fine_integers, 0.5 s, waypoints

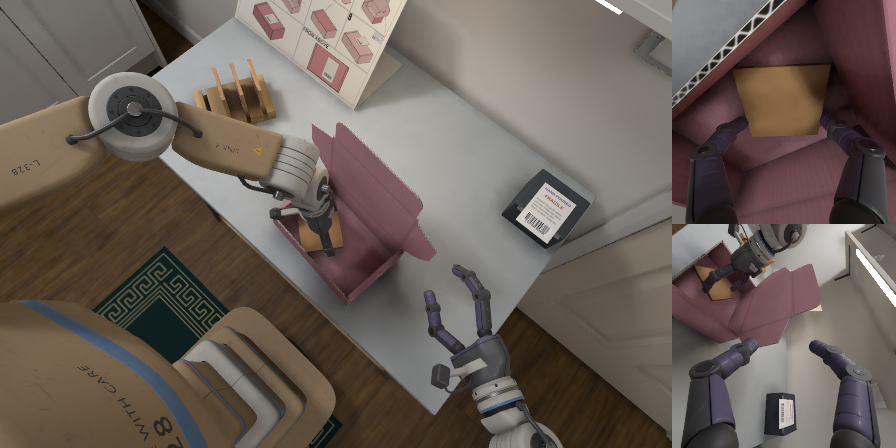R 473 -181 1063, 50 83 -24, 47 -3 88, 59, tips 0 -38 146, 0 38 147. L 475 61 860, 15 -12 -98, 62 79 0, 85, tips 0 51 147, 0 -51 147. Base. Camera 256 -121 1670, 27 20 -94, 67 -74 4
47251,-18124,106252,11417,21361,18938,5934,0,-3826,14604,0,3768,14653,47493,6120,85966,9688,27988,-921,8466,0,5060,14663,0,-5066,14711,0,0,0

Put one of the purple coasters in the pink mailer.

47264,-18178,106240,11383,21371,18926,5978,0,-3847,14606,0,3795,14656,48202,5389,85897,5994,28439,-667,6966,0,4085,14575,0,-3663,14613,-18,31,1
